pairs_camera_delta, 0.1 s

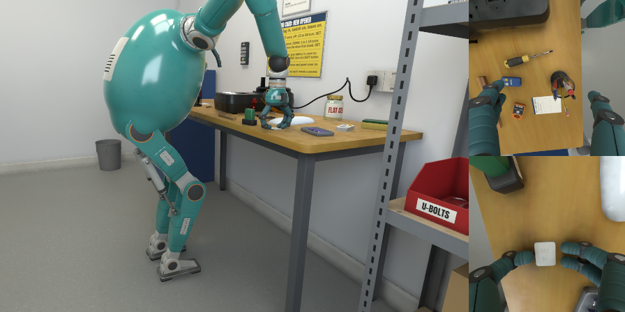R 148 -97 1106, -3 97 26, 87 -11 49, 37, tips 0 -27 129, 12 26 130, -12 27 130. L -155 -517 1712, -3 96 26, -95 5 -30, 126, tips 0 75 146, 12 -74 147, -12 -74 147. Base. Camera 936, 3 -97 -26

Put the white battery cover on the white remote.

R: position x=+0 y=+1 z=+0 rotation rx=+0.1 ry=+0.0 rz=+0.1 grip=-7 thumb thumb_x=+0 thumb_y=+3 thumb_z=+1 index index_x=+0 index_y=-5 index_z=+0 middle middle_x=+0 middle_y=-4 middle_z=+0 | L: position x=+0 y=+0 z=+0 thumb thumb_x=+0 thumb_y=+0 thumb_z=+0 index index_x=+0 index_y=+1 index_z=+0 middle middle_x=+0 middle_y=+0 middle_z=+0 | base forward=+0 left=+0 turn_left=+0.0
